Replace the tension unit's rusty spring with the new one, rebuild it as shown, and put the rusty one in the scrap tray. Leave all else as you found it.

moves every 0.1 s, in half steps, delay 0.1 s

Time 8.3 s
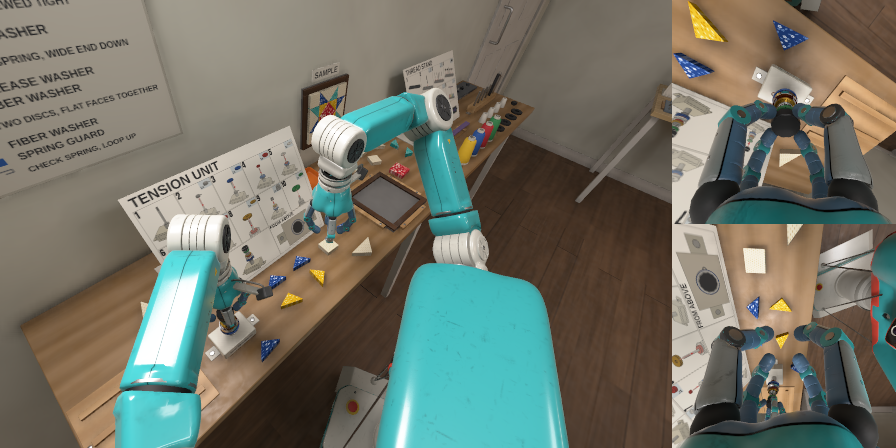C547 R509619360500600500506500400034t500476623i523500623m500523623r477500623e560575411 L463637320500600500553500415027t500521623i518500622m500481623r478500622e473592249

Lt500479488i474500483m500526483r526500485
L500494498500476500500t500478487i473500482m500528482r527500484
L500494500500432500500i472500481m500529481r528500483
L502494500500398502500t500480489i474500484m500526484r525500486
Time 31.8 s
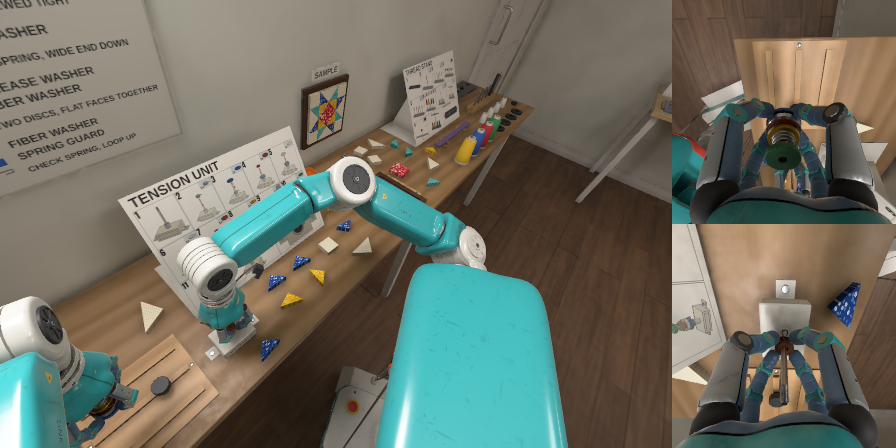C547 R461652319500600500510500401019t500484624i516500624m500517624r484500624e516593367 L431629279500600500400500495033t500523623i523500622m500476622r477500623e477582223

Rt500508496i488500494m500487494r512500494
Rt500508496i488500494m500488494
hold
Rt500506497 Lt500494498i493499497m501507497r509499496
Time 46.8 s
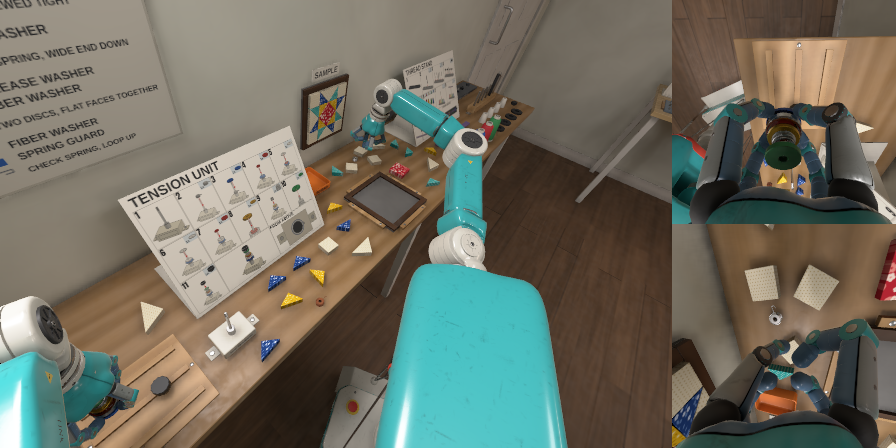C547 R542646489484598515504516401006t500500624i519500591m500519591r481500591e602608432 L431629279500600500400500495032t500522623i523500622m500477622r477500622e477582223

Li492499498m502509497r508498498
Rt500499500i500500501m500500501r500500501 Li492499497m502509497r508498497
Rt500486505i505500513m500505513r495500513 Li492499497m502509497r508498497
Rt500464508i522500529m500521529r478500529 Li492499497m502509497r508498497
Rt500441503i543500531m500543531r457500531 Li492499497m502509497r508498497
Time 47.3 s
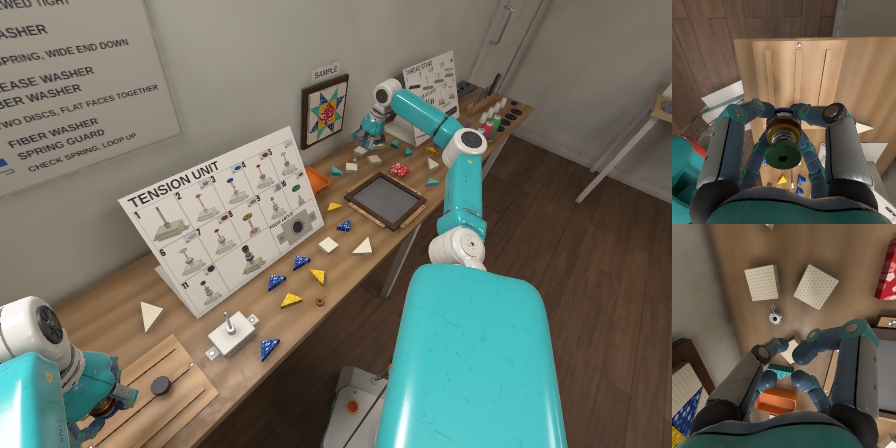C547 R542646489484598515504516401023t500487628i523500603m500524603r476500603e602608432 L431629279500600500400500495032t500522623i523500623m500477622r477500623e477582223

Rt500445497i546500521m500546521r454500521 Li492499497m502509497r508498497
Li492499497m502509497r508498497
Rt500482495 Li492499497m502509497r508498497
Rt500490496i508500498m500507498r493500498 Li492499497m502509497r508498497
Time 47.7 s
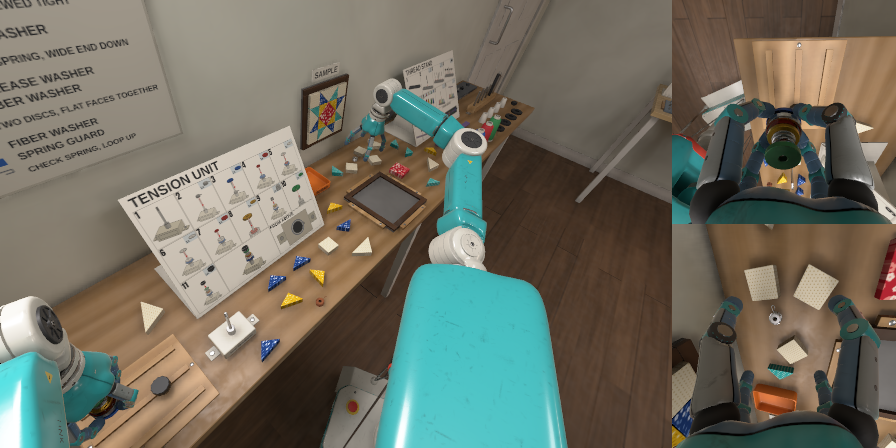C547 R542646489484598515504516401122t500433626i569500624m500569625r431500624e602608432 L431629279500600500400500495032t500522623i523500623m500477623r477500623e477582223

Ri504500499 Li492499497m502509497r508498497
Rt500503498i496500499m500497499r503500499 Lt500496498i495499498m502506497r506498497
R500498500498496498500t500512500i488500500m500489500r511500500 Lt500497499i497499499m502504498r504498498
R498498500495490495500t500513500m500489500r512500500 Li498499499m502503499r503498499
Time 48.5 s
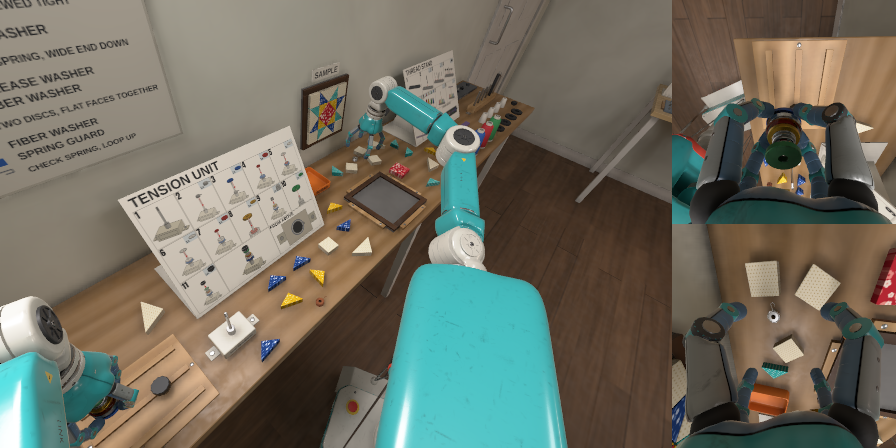C547 R541646489490599508516510402095t500445623i553500623m500554623r447500623e596606433 L431629279500600500400500495032t500522623i523500622m500477622r477500623e477582223

R496500499494484490500t500505500i488500500m500488500r512500500 Li494499498m502507498r507498498
R496500499494484490500t500507500i488500500m500489500r512500500 Li493499498m502508497r507498498
R496500501492486490500t500508500i488500500m500488500r512500500 Li493499498m502508497r507498498
R494500501494486490500t500509500i488500500m500488500r512500500 Li493499498m502508497r507498498
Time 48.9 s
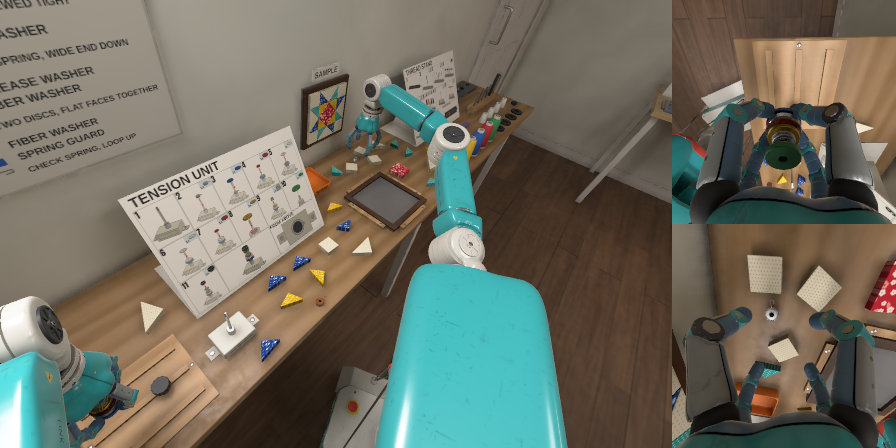C547 R540647489496600502528503404076t500452623i540500623m500541623r460500623e588606434 L431629279500600500400500495032t500522623i523500623m500477622r477500623e477582223

R494504501495490493500t500509500i488500500m500488500r512500500 Li494499498m502506498r506498498
R494508501497494495500t500511500i488500500m500487500r513500500 Lt500496499i495499498m502505498r506498498
R490512500t500512500i488500500m500487500r512500500 Li496499499m502505499r505498498
R486516499t500512500i494500500m500494500r506500500 Lt500497499i496499499m502505498r505498498
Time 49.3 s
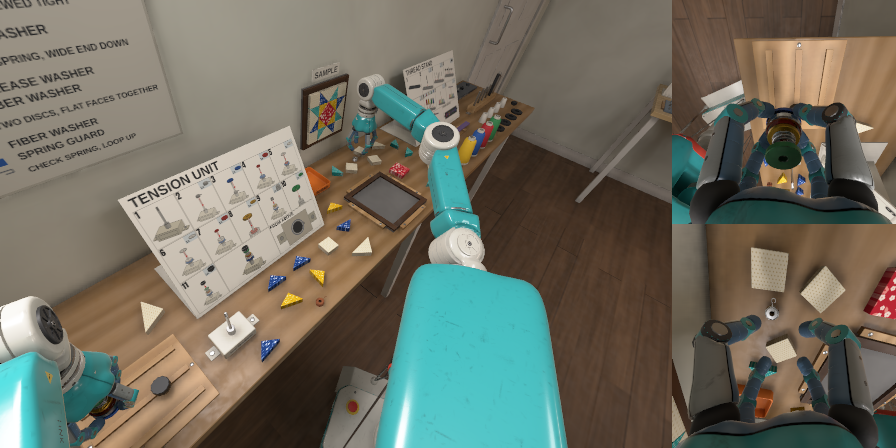C547 R538649489500600500533500406050t500464623i527500624m500527624r473500624e583606434 L431629279500600500400500495032t500523623i523500623m500477622r477500623e477582223

R485518501t500512500i495500500m500494500r505500500 Li497499499m502504499r504498499
R487514501t500505500i497500499m500497499r503500499e488498497 Lt500498499i498499499m502503499r503498499
Rt500503499i491500497m500491497r509500497 Li498499499m502503499r503498499
Rt500504500i499500500m500499500r501500500 Li497499499m502502499r503498499
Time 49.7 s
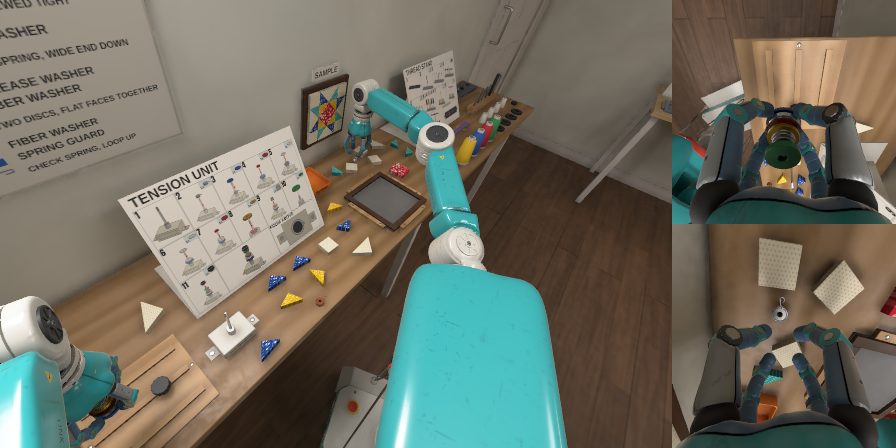C547 R535652490500600500533500406035t500473623i521500623m500521623r479500623e581606434 L431629279500600500400500495033t500523623i524500623m500476623r477500623e477582223

Rt500503499i497500499m500496499r503500499 Li496499499m502504499r503498499
Rt500500501i503500501m500503501r497500501 Lt500497499i495499498m502505498r505498498
Rt500501500i501500500m500499500r499500500 Lt500496499i495499498m502506498r505498498
Rt500504499i495500498m500495498r505500498 Li495499498m502506498r505498498
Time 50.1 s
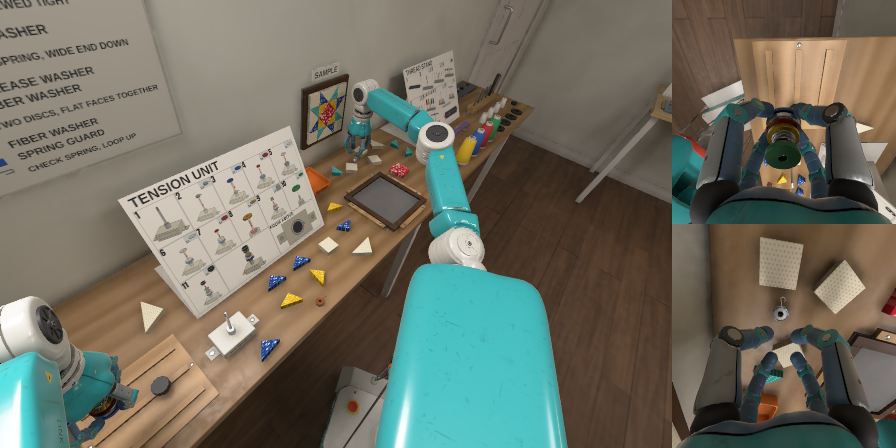C547 R535652490500600500533500406031t500475623i520500622m500520623r480500623e581606434 L431629279500600500400500495033t500523623i523500623m500476623r477500623e477582223

Rt500501500i501500501m500501501r499500501 Li495499498m502505498r505498498
Rt500501500i502500501m500503501r498500501 Lt500497499i497499499m502504499r504498499
Lt500498499i498499499m502503499r504498499
Rt500501500 Li498499499m502503499r503498499
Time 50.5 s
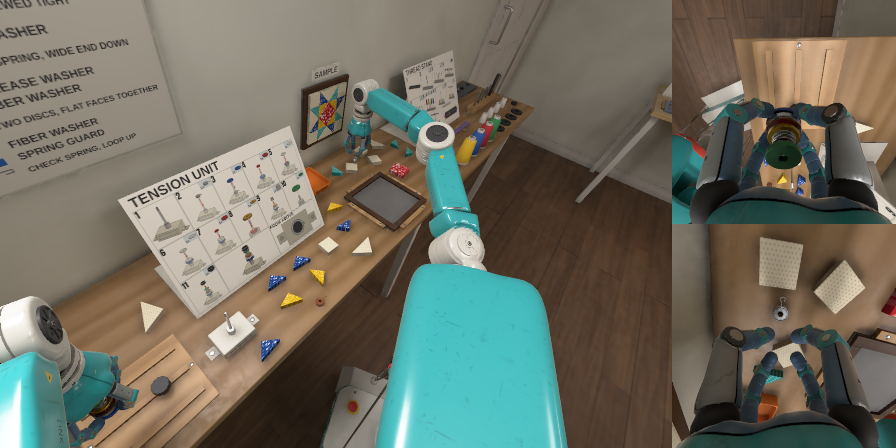C547 R535652490500600500533500406030t500477623i520500623m500521623r479500623e581606434 L431629279500600500400500495033t500523623i523500623m500476623r477500623e477582223

Rm500501500 Li497499499m502503499r503498499
Li496499499m502504499r503498499
R502500500 Lt500496499i495499499m502506498r505498498
R504508509500504500500 Li495499499m502506498r505498498
R504516517500506500500 Li495499498m502506498r505498498
R507524522500510500500 Lt500497499i497499499m502503499r504498499
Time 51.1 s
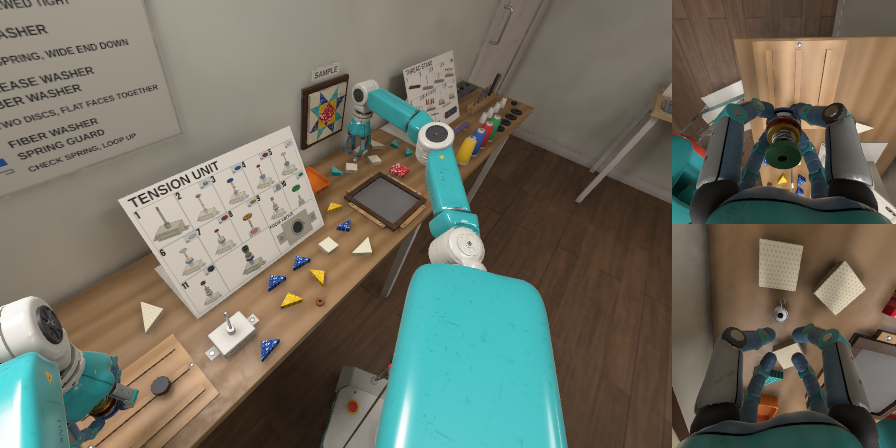C547 R535654491500600500531500405030t500478623i521500623m500522623r479500623e579607434 L431629279500600500400500495033t500523623i523500623m500476623r477500623e477582223

R507530522500510500500 Lt500498499i498499499m502502499r502498499
R505532515500508500500 Lt500499499i499499499m501501499r502499499
R503528507 Lm501501499r502499499
R502520500 Lt500498499i497499499m501503499r503499499
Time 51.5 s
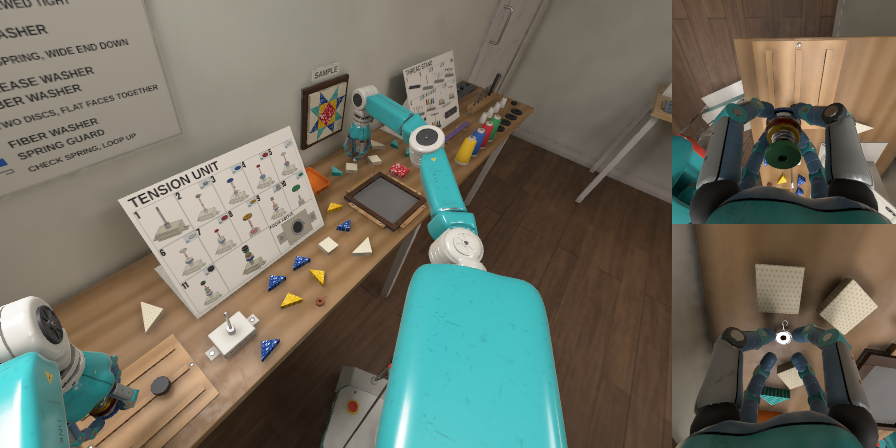C547 R536661495500600499525499403030t500478623i521500623m500522623r479500623e576611435 L431629279500600500400500495034t500523623i524500623m500476622r476500623e477582223

R502512498 Lt500495498i493499498m501508498r507499498
Lt500493497i491499497m502510497r510498496
R500500500 Li491499497m502510496r510498496
Li492499497m502509496r510498496
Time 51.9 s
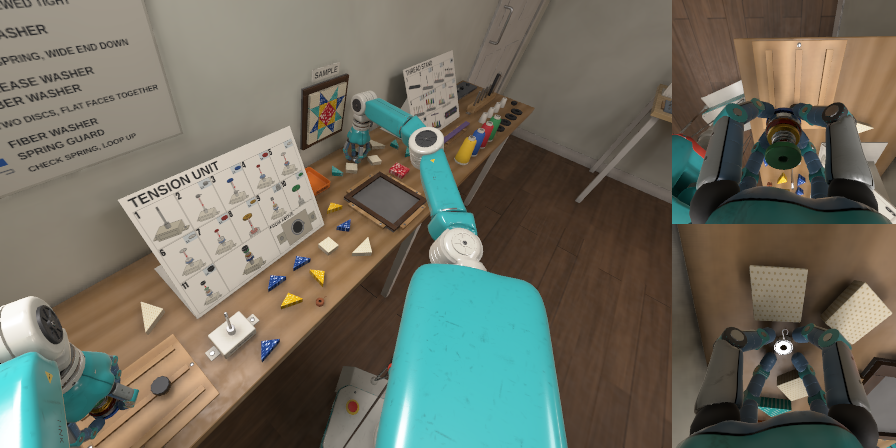C547 R536663495500600500525500403030t500478623i521500623m500522623r479500623e577611435 L431629279500600500400500495032t500522622i523500622m500477622r477500622e477582223

Li492499497m502509497r509498497
Li492499497m502509497r509498497
R502498498 Li491499497m502509497r509498497
R502502498 Li491499497m502509497r509498497
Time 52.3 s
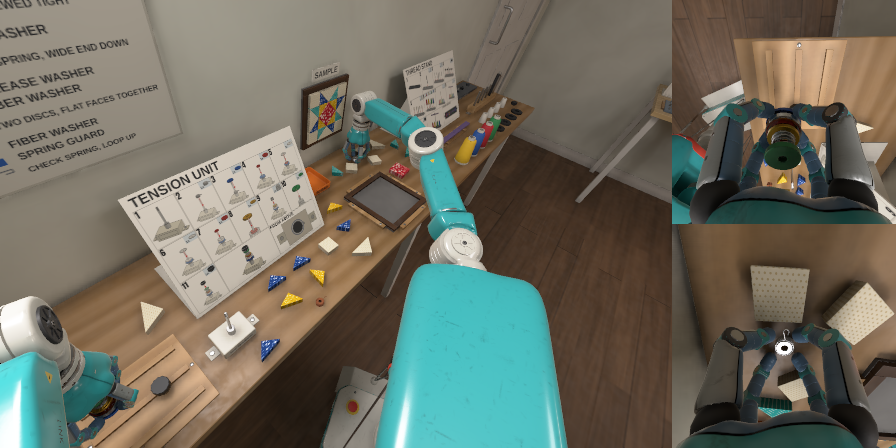C547 R536664495500600500525500403030t500478623i521500623m500522623r479500623e577611435 L431629279500600500400500495031t500522622i523500622m500477622r478500622e477582223

R502504500 Li492499497m502509497r509498497
R502496500 Lt500494498i492499497m502509497r509498497
Li492499497m502509496r509498496
Li492499497m502509496r509498496
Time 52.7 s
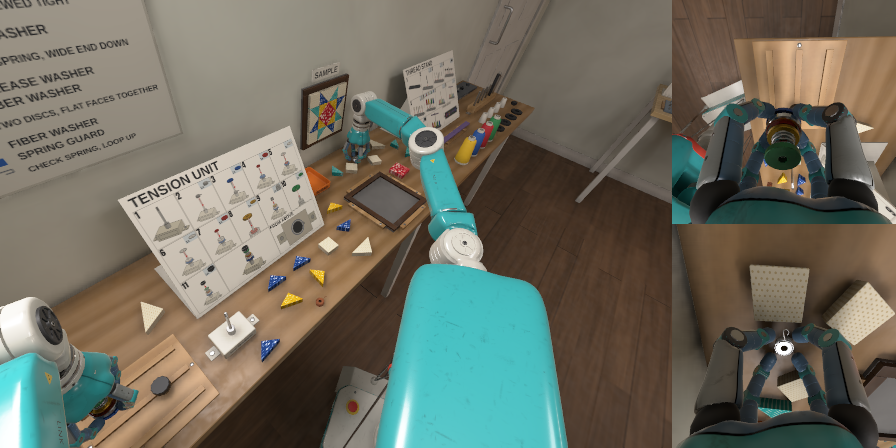C547 R536664495500600500525500403030t500478623i521500623m500522623r478500623e577611435 L431629279500600500400500495032t500522622i522500622m500477622r477500623e477582223

Li492499497m502509496r509498496
Li492499497m502509497r509498497
Li492499497m502509497r509498497
Rt500504500i495500500m500495500r505500500 Li492499497m502508497r509498497
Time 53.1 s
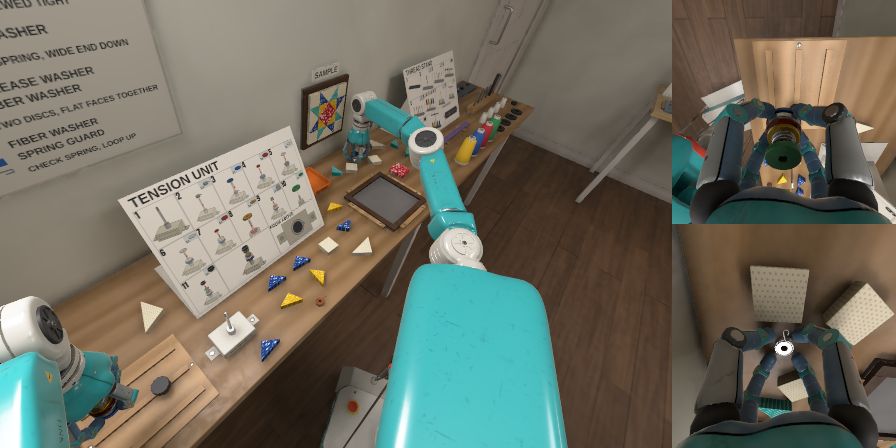C547 R536664495500600500525500403030t500478623i521500623m500522623r478500623e577611435 L431629279500600500400500495031t500522622i522500622m500477622r478500622e477582223

Li493499497m502508497r508498497
Rt500504500i495500500m500495500r505500500 Lt500495498i493499497m502508497r508498497
Rt500504501i495500500m500495500r506500500 Li493499497m502507497r508498497
Rt500504501i495500500m500495500 Li493499498m502507497r507498497
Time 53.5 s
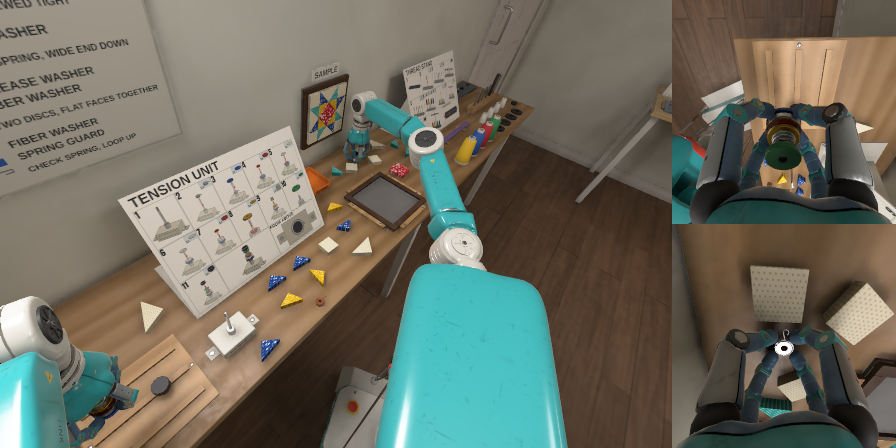C547 R536664495500600500525500403021t500482623i517500623m500517623r483500623e577611435 L431629279500600500400500495032t500522622i523500622m500477622r477500622e477582223

Rt500504500 Li493499498m502508497r508498497
Rt500503498i495500497m500495497r506500497 Li493499498m502508497r508498497
Rt500506496i490500494m500490494r511500494 Li492499497m502508497r508498497
Rt500507495i488500493m500488493r513500493 Li492499497m502508497r508498497
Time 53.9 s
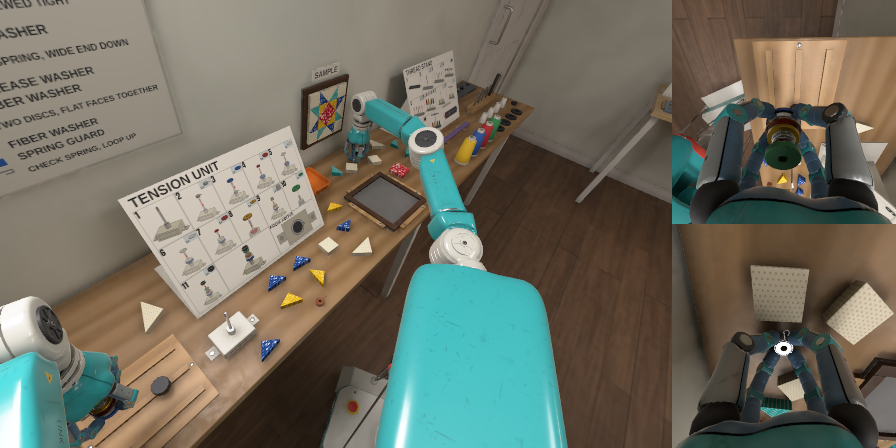C547 R536663495500600500525500403017t500484624i515500624m500515623r485500624e577611435 L431629279500600500400500495032t500522622i523500623m500477622r477500622e477582223

Ri487500493 Li492499497m502508497r508498497
Rt500507496i488500494 Li493499497m502508497r508498497
Li493499497m502508497r508498497
Rr512500493 Li493499497m502508497r508498497
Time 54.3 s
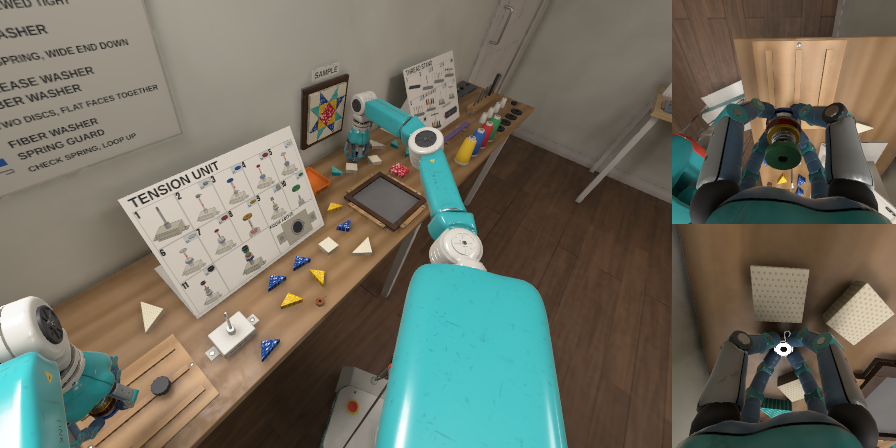C547 R536664495500600500525500403015t500485622i514500623m500514622r486500623e577611435 L431629279500600500400500495032t500522622i523500622m500477622r477500622e477582223

R502490498 Li492499497m502508497r508498497
R502476498 Lt500494498i492499497m502509497r508498497
R500460498 Li492499497m502509497r509498497
R499446494 Li492499497m502509497r509498497
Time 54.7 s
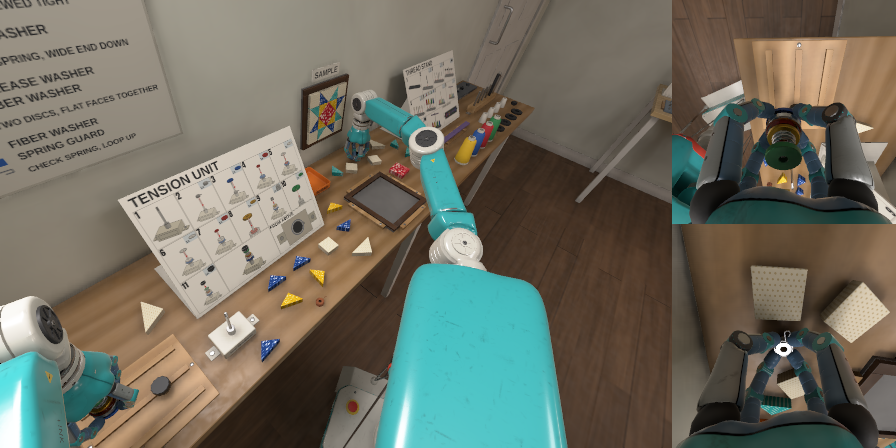C547 R536661495500600500525500403015t500485622i514500623m500514622r486500622e577610435 L431629279500600500400500495032t500522623i523500622m500477622r477500622e477582223

R498446481502500500500 Li492499498m502508497r508498497
R495458458 Lt500495498i493499498m502507498r508498497
R491468432 Li494499498m502507498r507498497
R485472413500502500500 Lt500496498i495499498m502506498r506498498
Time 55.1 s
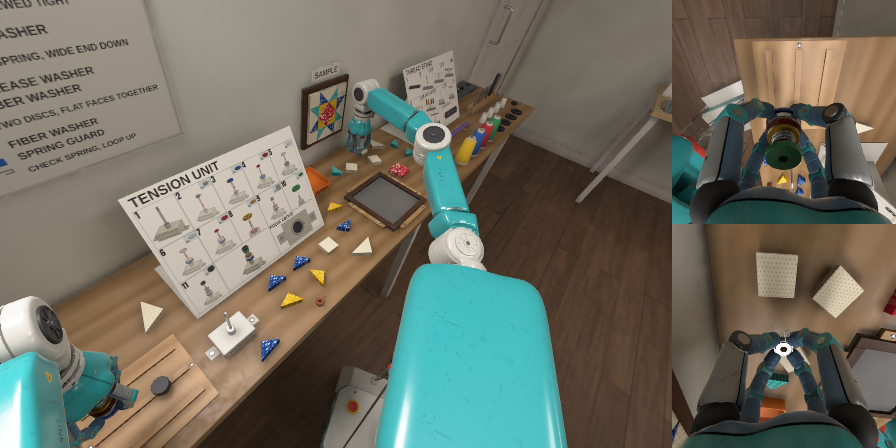C547 R535651486500600501526501403015t500485622i514500623m500514622r486500622e585606434 L431629279500600500400500495032t500522623i523500623m500477622r477500622e477582223

R483474400500504500500 Li495499498m502506498r506498498
R482476396 Lt500497499i495499498m502505498r505498498
R482476396498502500500 Lt500496499i494499498m502507498r506498498
R482474398498502500500 Lt500495498i492499497m502508497r508498497
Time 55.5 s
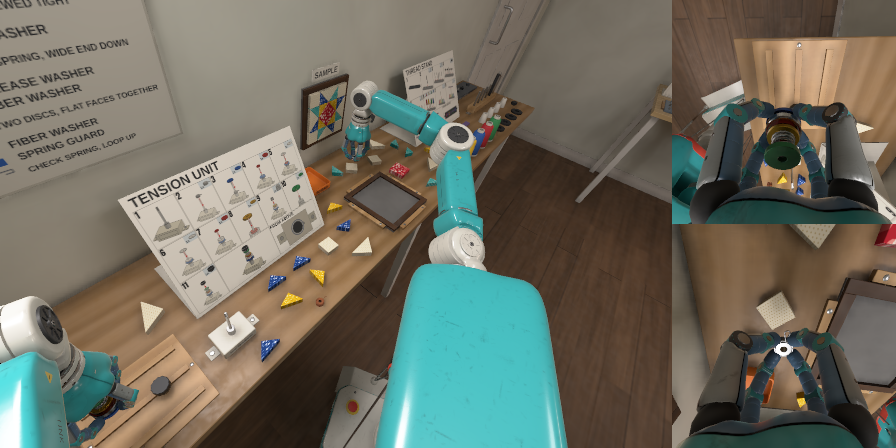C547 R531646467500600501524501403015t500485622i514500623m500514622r486500622e595605433 L431629279500600500400500495032t500522623i523500623m500477622r477500623e477582223

R482474396498504500500 Li492499497m502508497r508498497
R482474396 Lt500495498i493499497m502507497r507498497
R478476395 Li494499498m502507498r507498498
R474478398498502502500e484484497 Li494499498m502507498r507498498
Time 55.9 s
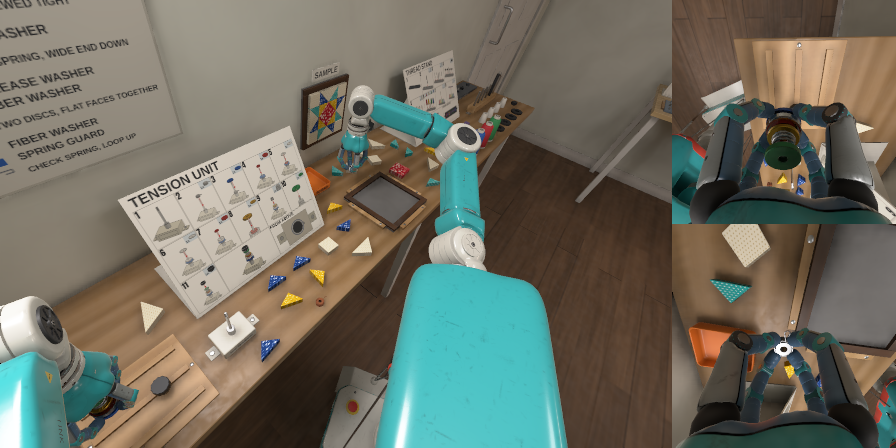C547 R527641445500600501522501402015t500485622i514500623m500514622r486500622e596604433 L431629279500600500400500495032t500522622i523500622m500477622r477500622e477582223

R471478399e477478495 Li493499497m502508497r507498497
R467478400500502500500 Li493499498m502508497r507498498
R463480401500504500500 Lt500496499i494499498m502507497r507498498
R458482403 Li494499498m502507497r506498498
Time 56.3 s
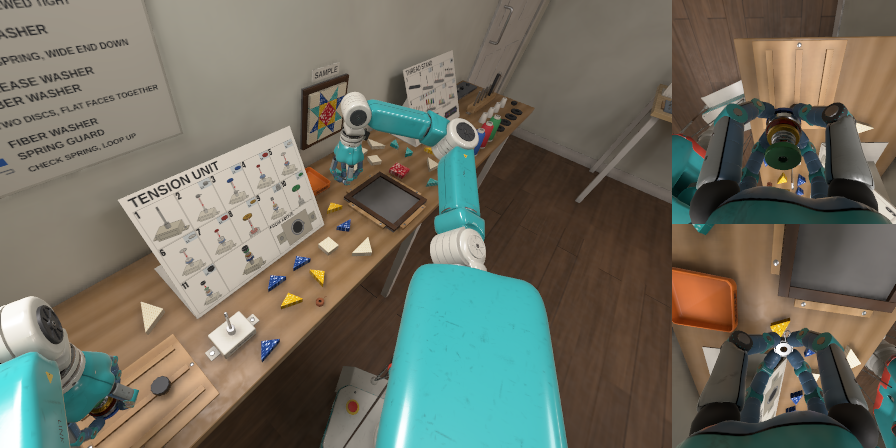C547 R520637424500600501520501402015t500485622i514500623m500514622r486500622e589599431 L431629279500600500400500495032t500522622i523500622m500477622r477500623e477582223

R456482404498502500500 Li494499498m502506498r506498498
R454482404498502500500e435464479 Li496499499m502505499r505498498
R454482404e434462473 Lt500497499i497499499m502504499r504498498
R456482404500502502500e431466470 Lt500498499i498499499m502503499r503498499
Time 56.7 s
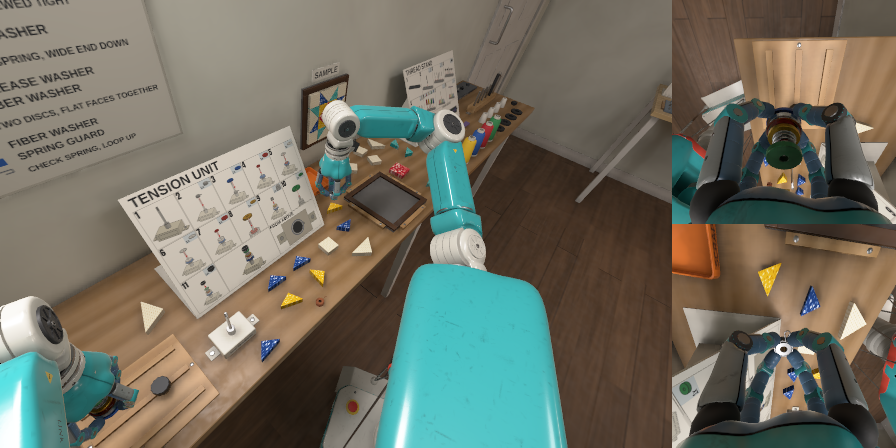C547 R510634403500600500518500402015t500485622i514500623m500514622r486500622e575592427 L431629279500600500400500495032t500522623i523500623m500477623r477500623e477582223

R454482404500504502500e428468465 Li498499499m502503499r503498499
R453484406e427468459 Li498499499m501502499r502499499
R451486405498502500500e426472453 Li496499499m502504498r503498499
R451490405498502500500i487499494r511499495e428474447 Lt500497499i495499499m502506498r505498499
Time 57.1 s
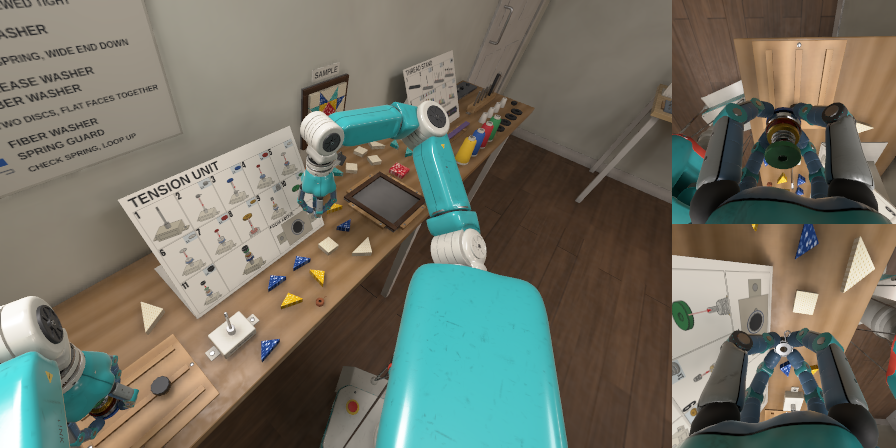C547 R500631383500600501516501401015t500485622i514500623m500514622r486500622e559585419 L431629279500600500400500495033t500523623i523500623m500476623r477500623e477582223

R450492405500504502500 Lt500496499i494499498m502507498r507498498
R449494407 Lt500495498i493499497m502507497r507498497
R449496407500502500500 Li494499498m502506498r506498498
R447500408498502500500e433490426 Lt500497499i497499499m502504498r504498498
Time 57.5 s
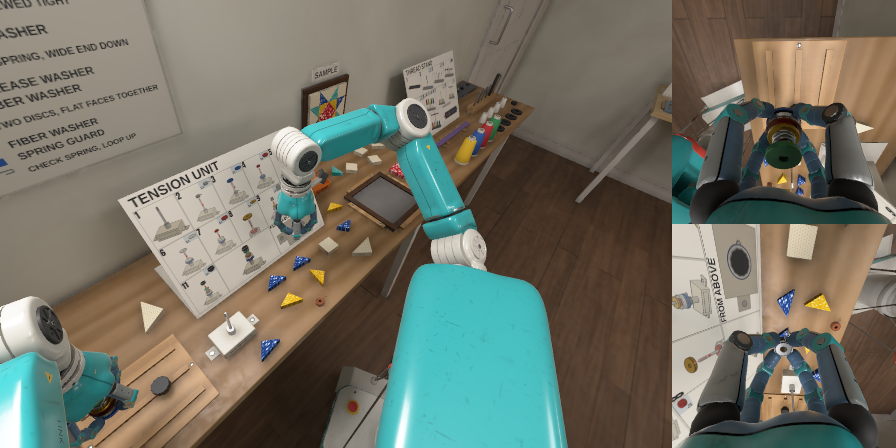C547 R488630362500600501514501401015t500485622i514500623m500514622r486500623e543582405 L431629279500600500400500495032t500522623i523500622m500477622r477500623e477582223

R447500408 Li497499499m502504499r504498499
R447500408500504502500 Li496499499m502504499r504498499
R447502408 Li496499499m502505499r504498499
R447504408e447510408 Li496499498m502505498r504498498
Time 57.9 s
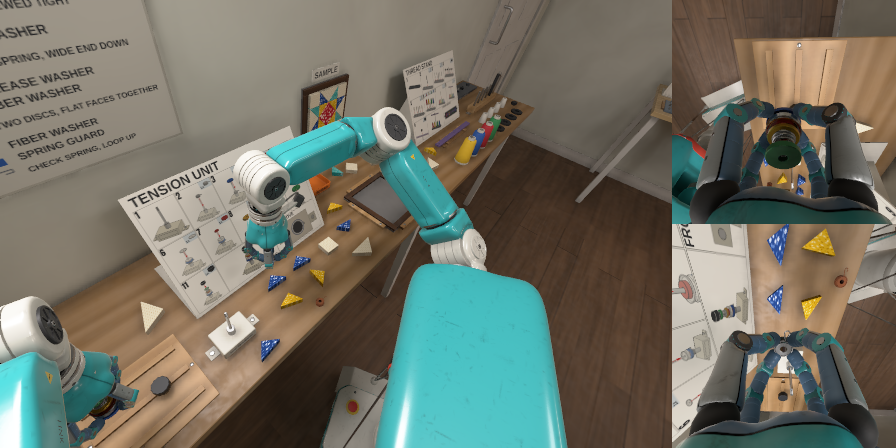C547 R476631343500600500512500401015t500485622i514500623m500514622r485500623e529582388 L431629279500600500400500495033t500522623i523500623m500476623r477500623e477582223

R448504411500502500500e455514406 Lt500498499i497499499m502504499r504498499
R451506415e459522407 Li498499499m502503499r503498499
R458510429500502502500i488499493r512499494e467524419 Li497499499m502504498r503498499
R471508448 Lt500497499i496499499m502505498r504498498
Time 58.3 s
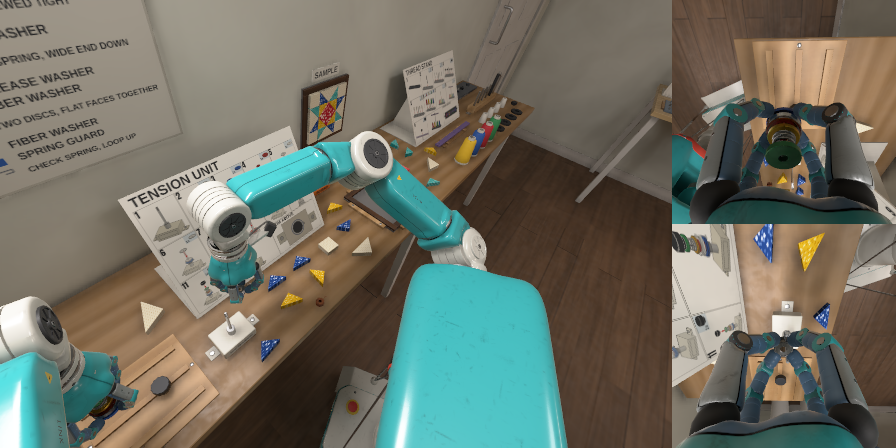C547 R465632324501600500511500401015t500485622i514500623m500514622r485500623e520586368 L431629279500600500400500495033t500523623i523500623m500477623r477500623e477582223

R483502467 Lt500496499i494499498m502506498r506498498
Li494499498m502507498r507498498
Lt500495499i493499498m502507498r507498498
Lt500496498i494499498m502506498r506498498
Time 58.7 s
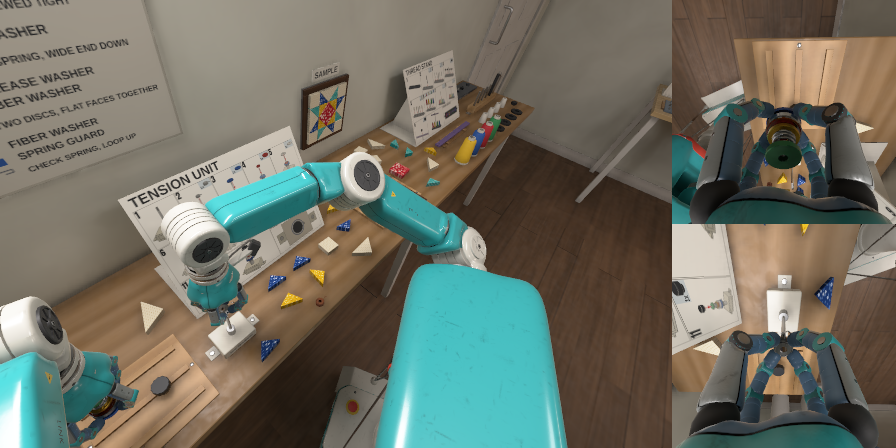C547 R462633318500600500510500401015t500485622i514500622m500514622r486500623e518588363 L431629279500600500400500495032t500523623i523500623m500477622r477500623e477582223

Li497499499m502504498r504498498
R502500498 Lt500498499i499499499m501502499r502499499
R502504498i488499494m500489494r512499494 Lt500499500i499499500m501501500r502499500
R500506500 Lt500497499i495499498m502505498r505499498
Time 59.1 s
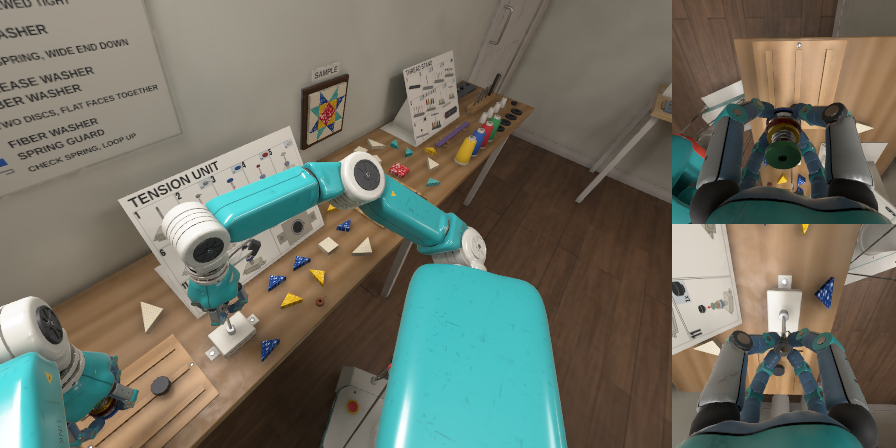C547 R462634319500600500510500401015t500485622i514500622m500514622r486500623e518588363 L431629279500600500400500495033t500522623i523500623m500476622r477500623e477582223

R500506500 Lt500495498i493499497m502508497r508498497
R502504498i488499494r512499494 Li493499498m502507497r507498497
R502504498i488499494r512499494 Lt500496498i495499498m502506498r506499498
R502504500i488499494r512499494 Li494499498m502506498r506499498
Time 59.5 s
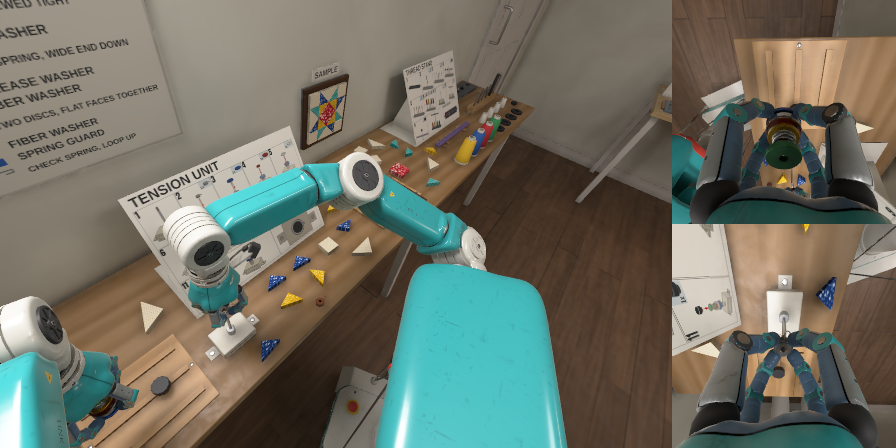C547 R461636318500600500510500401015t500485622i514500622m500514622r486500623e518589364 L431629279500600500400500495032t500522623i523500622m500477622r477500622e477582223

R502506500i488499494r512499494 Lt500495498i494499498m502506498r506498498
R502508498i488499494m500489495r512499494 Li493499497m502508497r508498497
R502508498i488499494r512499494 Lt500494498i491499497m502509497r509498497
R502508500i488498494r512498494 Li491499497m502509497r509498497
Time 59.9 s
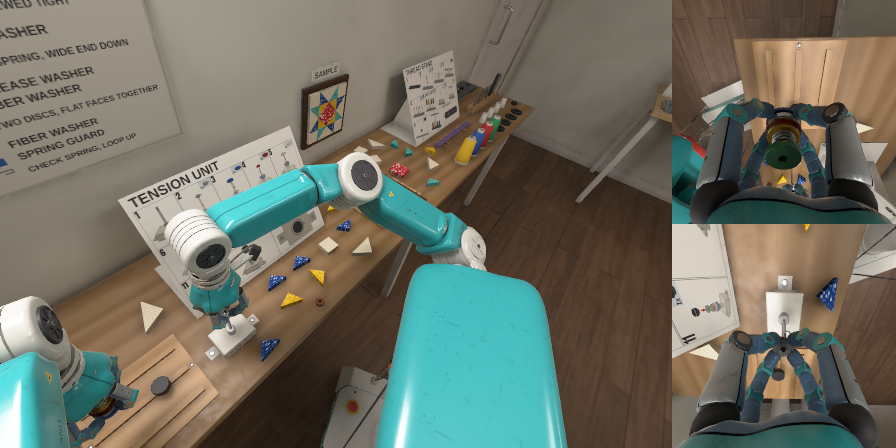C547 R462638318500600500510500400015t500485622i514500622m500514622r486500623e518589364 L431629279500600500400500495032t500522622i523500622m500477622r477500622e477582223

R502508500i488498494r512498494 Li492499497m502509497r509498497
R502506500i488498494r512498494 Li492499497m502508497r508498497
R500502500i488498494r512498494 Lt500495498i494499498m502507498r508498497
Ri488498494r512498494 Li494499498m502506498r507498497
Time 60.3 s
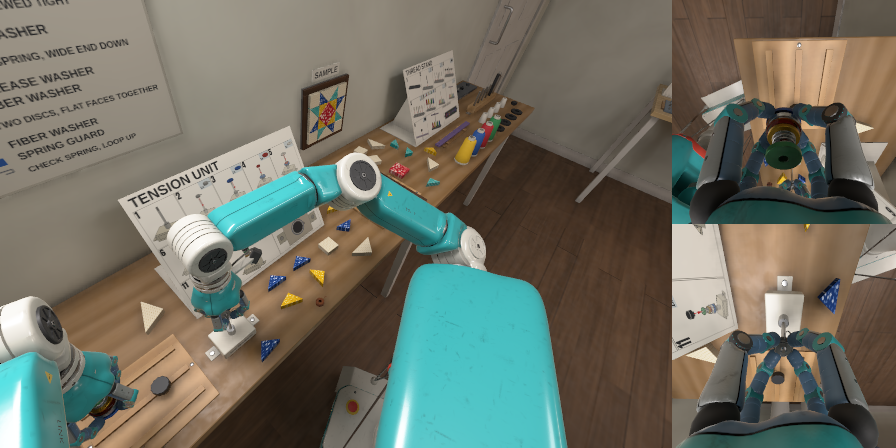C547 R462640319500600500510500401015t500485622i514500622m500514622r486500623e517590365 L431629279500600500400500495031t500522623i522500622m500477622r478500623e477582223

R502498498i488498494r512498494 Lt500496498i495499498m502506498r506498497
Ri488498494r512498494 Li495499498m502506498r506498498
Ri488498494r512498494 Lt500496499i494499498m502506498r506498498
Ri488498494r512498494 Lt500495498i492499497m502508497r508498497
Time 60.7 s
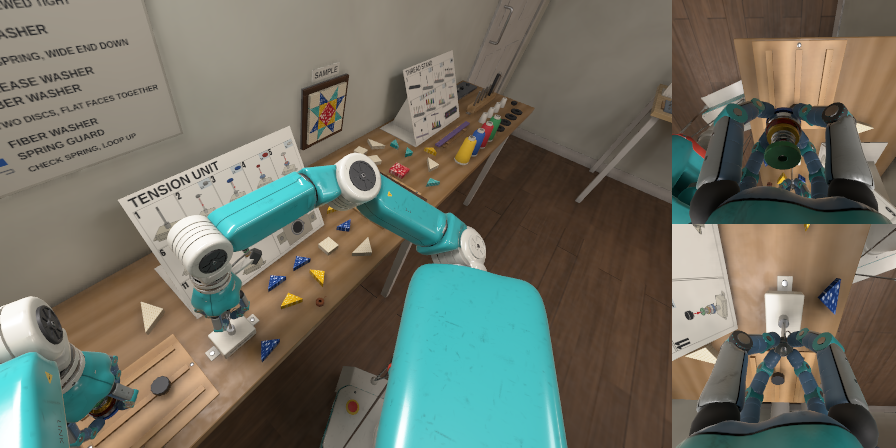C547 R462640319500600500510500401015t500485622i514500622m500514622r486500623e517590365 L431629279500600500400500495032t500522622i523500622m500477622r477500622e477582223

R502502500i488498494r512498494 Lt500494498i491499497m502509497r509498497
R502514500i488498494r512498494 Li492499497m502509497r509498497
R502528498i488498494r512498494 Li492499497m502508497r508498497
R500538498i488498494r512498494e495510503 Lt500495498i493499497m502507497r507498497
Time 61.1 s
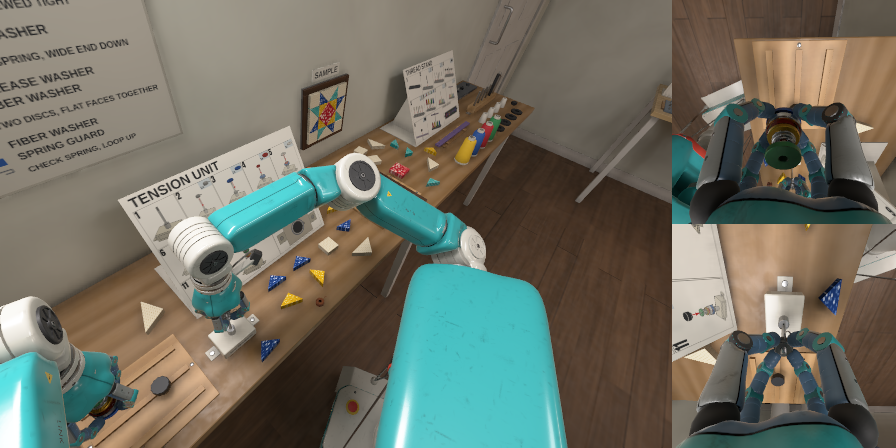C547 R462642319500600500510500401015t500485622i514500622m500514622r486500623e517591366 L431629279500600500400500495031t500522622i522500622m500477622r478500622e477582223

R502540498i488498494r512498494 Li494499498m502506497r507498497
R502532498i488498494r512498494 Li494499498m502506498r506498498
R500524500i488498494r512498494 Li494499498m502507498r506498498
R502516500i488498494r512498494 Li493499497m502508497r507498497
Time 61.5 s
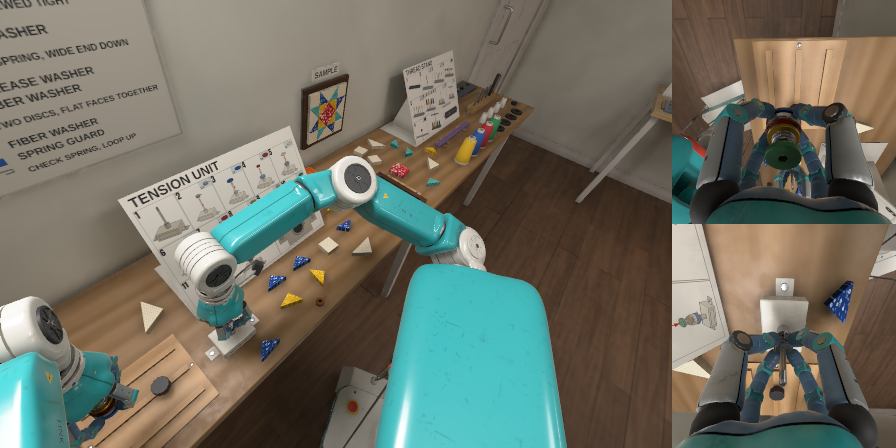C547 R461651319500600500510500401015t500485622i514500622m500514622r486500623e516594367 L431629279500600500400500495032t500522622i523500622m500477622r477500622e477582223

R502510498i488498494r512498494 Li493499497m502508497r508498497
Ri488498494r512498494 Li493499497m502508497r507498497
Ri488498494r512498494 Li493499497m502508497r507498497
Ri488498494r512498494 Li493499497m502508497r507498497
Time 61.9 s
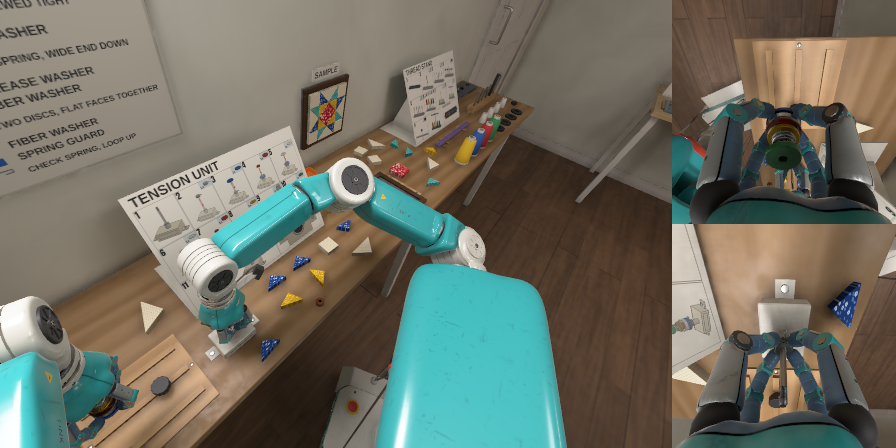C547 R462653319500600500510500400015t500485622i514500622m500514622r486500623e515594367 L431629279500600500400500495031t500522622i523500622m500477622r477500622e477582223

Ri488498494r512498494 Li492499497m502508497r508498497
Rt500504498i493499497m500494497r507499497 Lt500494498i492499497m502509497r508498497
Rt500501500i499500500m500499500r501500500 Li492499497m502509497r508498497
Rt500499500i501500500m500501500r499500500 Li492499497m502509497r508498497
Rt500497500i502500500m500503500r497500500 Li492499498m502509497r508498498
Rt500497500i503500500m500503500r497500500 Li493499498m502508497r508498498
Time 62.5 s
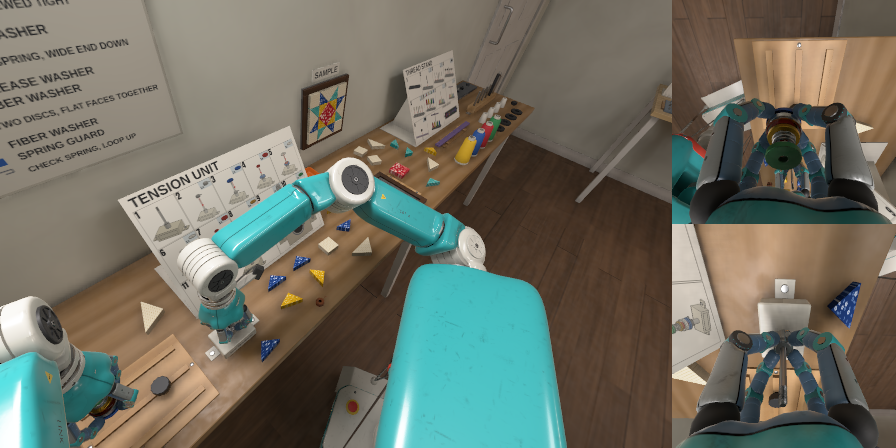C547 R462653319500600500510500400019t500483623i516500623m500515623r484500623e515594367 L431629279500600500400500495031t500522623i522500622m500477622r477500622e477582223

Lt500495498i493499498m502507497r507498498
Rt500499500i503500500m500503500r497500500 Lt500496498i495499498m502506498r506498498
Rt500499500m500503500 Li496499499m502505498r505498498
R502490500t500497500i504500500m500505500r496500500 Lt500497499i497499499m502504499r504498499
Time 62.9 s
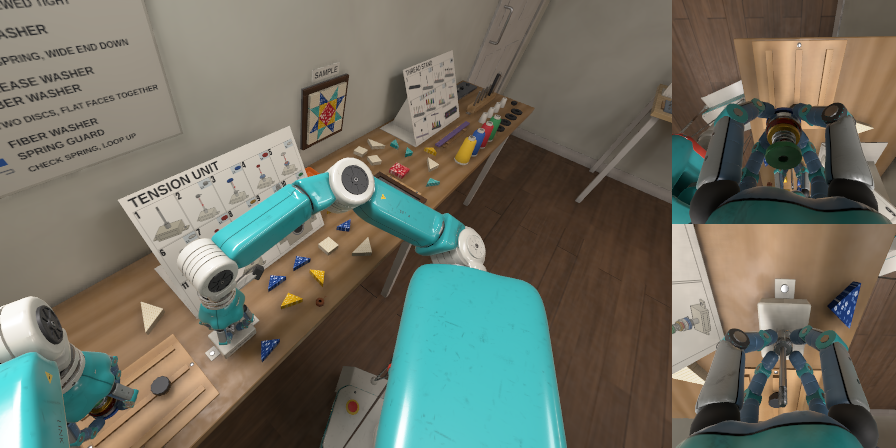C547 R462653319500600500510500400024t500481623i519500623m500518623r481500623e515594367 L431629279500600500400500495032t500522622i523500623m500477622r477500623e477582223

R502474500t500496500 Li495499498m502506498r505498498
R500450500i503500500 Lt500496499i493499498m502507498r506498498
R500424500e514472485 Li494499498m502507498r506498498
R502412500r499500500e515468481 Li495499498m502506498r505498498
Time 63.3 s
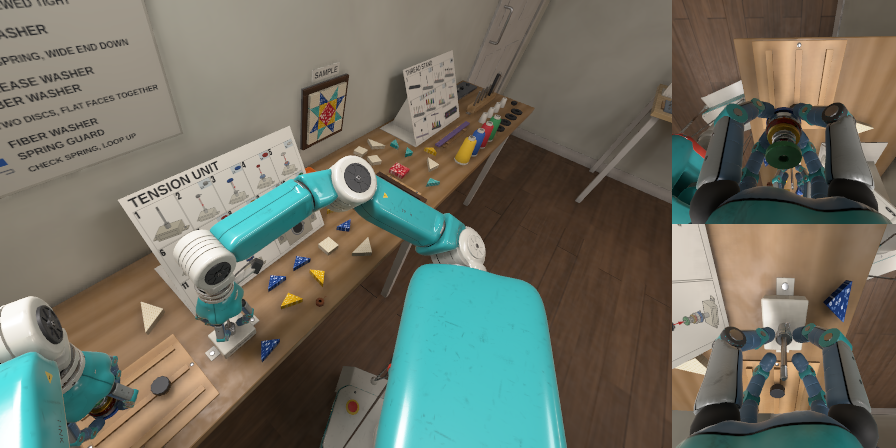C547 R461643319500600500510500400031t500477623i522500623m500522623r478500623e517591365 L431629279500600500400500495032t500522623i523500623m500477622r477500623e477582223

R508420502e514472485 Lt500497499i497499499m502504499r504498499
R519442508 Lt500498499i498499499m502503499r503498499
R537468518500498500500 Li498499499m502502499r503498499
R561488532500494500500 L505494505m502502499r502499499
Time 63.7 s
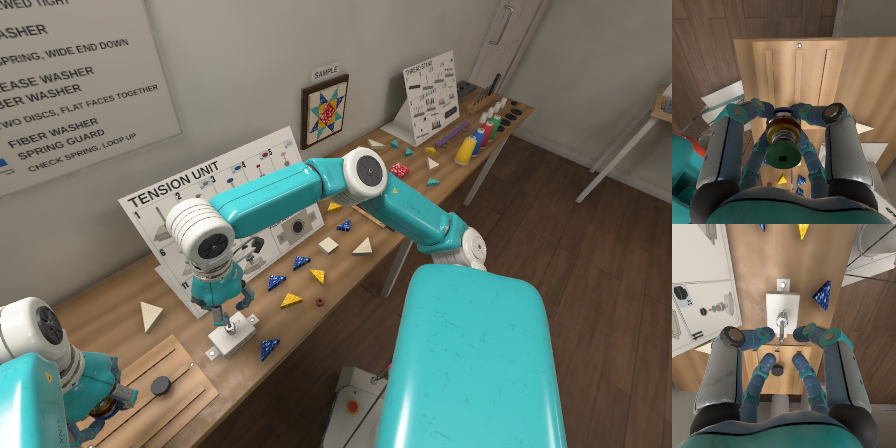C547 R465631321500600500511500401032t500477623i522500623m500523623r477500623e521585367 L431629279500600500400500495033t500523623i523500623m500477623r477500623e477582223

R581500543500492500500 L513496513i497499499m502503499r503499499
R592504549500490500500e550470589 L523498528t500497499i495499499m502505498r505498498
R595506550500490500500e555472584 L536500543t500496498i494499498m502507497r506498497
R597506550500490500500e558480581 L545502557i494499498m502507497r506498497
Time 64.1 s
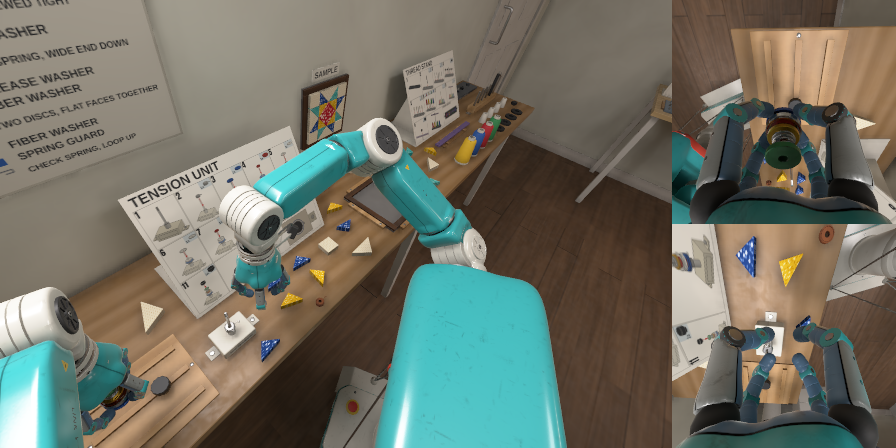C547 R484632330499600500517500401032t500477623i522500623m500523623r477500623e531579386 L435630284500600499400500495032t500522623i523500623m500477622r477500623e477581226

R599506551500490498500e558490579 L551502567i494499498m502506498r506498498
R595508550500492498500e558496572 L554502569t500494498i492499497m502508497r508498497
R592506549500492498500e559498564 L554500569i491499497m502509497r509498497
R579504540500492500500 L553502567i491499497m502509497r509498497
